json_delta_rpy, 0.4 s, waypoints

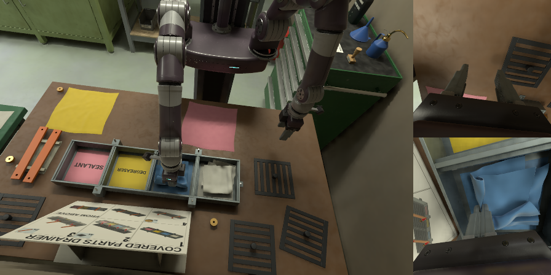R 620 -124 33, 16 0 -99, -99 0 -16, 3. L 384 296 125, 0 0 -100, 100 0 0, 54. Base. Camera 889 -33 812, -53 2 -85, -9 99 8

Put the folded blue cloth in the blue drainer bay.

{"right": {"position": {"x": 2.0, "y": -0.1, "z": -0.6}, "rotation": {"roll": 0.0, "pitch": 0.1, "yaw": 0.0}, "grip": 0.19}, "left": {"position": {"x": 0.3, "y": 0.0, "z": -0.1}, "rotation": {"roll": -0.1, "pitch": -0.1, "yaw": 0.0}}}
